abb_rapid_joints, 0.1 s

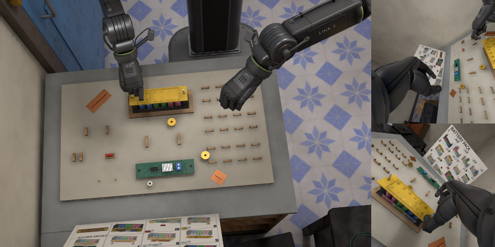R joints -12 28 0 123 23 -70 11, 420 -264 139, 1 2 -100, 100 9 1, 33, tips 13 7 95, 13 68 93, 5 37 62, -8 34 56, -18 33 50. L joints 77 32 -90 102 57 -40 20, 542 -19 281, 19 -11 -97, -52 83 -20, 11, tips 12 -23 105, 13 -56 106, 5 -37 62, -8 -34 55, -18 -33 50. Torso joints 924. Base. Camera 960 -101 1364, -32 -3 -95, 7 100 -6
T_ROB_R: MoveAbsJ [-12.0,28.2,-0.5,123.2,22.9,-69.9,11.3], vmax, fine, tool0;
T_ROB_R: g_MoveTo 33.2;
T_ROB_R: Set_thumb [12.8,6.8,95.1];
T_ROB_R: Set_index [12.7,68.3,92.7];
T_ROB_R: Set_middle [5.4,37.0,62.5];
T_ROB_R: Set_ring [-8.4,33.6,55.6];
T_ROB_R: Set_little [-17.7,33.3,49.9];
T_ROB_L: MoveAbsJ [77.4,32.5,-89.7,101.6,57.3,-40.2,20.5], vmax, fine, tool0;
T_ROB_L: g_MoveTo 11.0;
T_ROB_L: Set_thumb [12.5,-22.8,104.8];
T_ROB_L: Set_index [13.0,-56.1,105.7];
T_ROB_L: Set_middle [5.4,-36.6,62.0];
T_ROB_L: Set_ring [-8.0,-34.1,55.5];
T_ROB_L: Set_little [-17.7,-33.0,50.2];
Set_torso [923.9];
Set_base [0.0,0.0,0.0];

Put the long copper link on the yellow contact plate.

T_ROB_R: MoveAbsJ [-17.4,39.4,8.0,118.2,43.5,-61.8,-3.6], vmax, fine, tool0;
T_ROB_R: g_MoveTo 20.0;
T_ROB_R: Set_thumb [13.8,17.8,91.1];
T_ROB_R: Set_index [13.7,59.3,91.7];
T_ROB_R: Set_middle [5.5,37.0,62.0];
T_ROB_R: Set_ring [-8.4,33.6,55.9];
T_ROB_R: Set_little [-17.5,33.3,49.4];
T_ROB_L: MoveAbsJ [77.4,32.5,-89.7,101.6,57.4,-40.2,20.4], vmax, fine, tool0;
T_ROB_L: g_MoveTo 11.2;
T_ROB_L: Set_thumb [12.4,-22.7,104.8];
T_ROB_L: Set_index [12.9,-56.0,105.7];
T_ROB_L: Set_middle [5.4,-36.5,62.0];
T_ROB_L: Set_ring [-8.0,-34.2,55.6];
T_ROB_L: Set_little [-17.5,-33.0,50.2];
Set_base [0.0,-0.1,0.0];
